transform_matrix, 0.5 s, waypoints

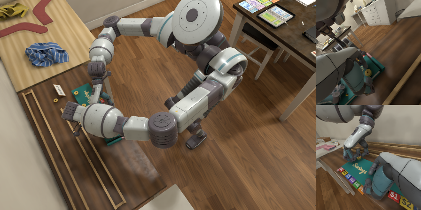R 645 -118 22, -18 62 -77, 96 29 1, 6, tips 27 40 132, 27 77 134, 9 54 91. L 721 -4 29, 0 1 -100, 91 -41 0, 21, tips 24 -28 133, 25 -86 136, 9 -54 86. Camera 874 633 1218, -34 -43 -83, -80 60 1
right matrix: -0.233 0.956 -0.178 0.645 0.729 0.293 0.618 -0.118 0.643 0.014 -0.765 0.022; gripper: 0.006; thumb: 0.027 0.040 0.132; index: 0.027 0.077 0.134; middle: 0.009 0.054 0.091
left matrix: 0.406 0.914 0.005 0.721 0.914 -0.406 0.008 -0.004 0.009 0.001 -1.000 0.029; gripper: 0.021; thumb: 0.024 -0.028 0.133; index: 0.025 -0.086 0.136; middle: 0.009 -0.054 0.086

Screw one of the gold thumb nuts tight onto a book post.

right matrix: -0.233 0.955 -0.182 0.644 0.730 0.296 0.616 -0.117 0.642 0.011 -0.766 0.016; gripper: 0.007; thumb: 0.024 0.039 0.133; index: 0.026 0.078 0.135
left matrix: -0.675 0.738 -0.001 0.727 0.738 0.675 -0.004 -0.004 -0.003 -0.003 -1.000 0.029; gripper: 0.018; thumb: 0.024 -0.031 0.133; index: 0.025 -0.085 0.136; middle: 0.009 -0.054 0.093
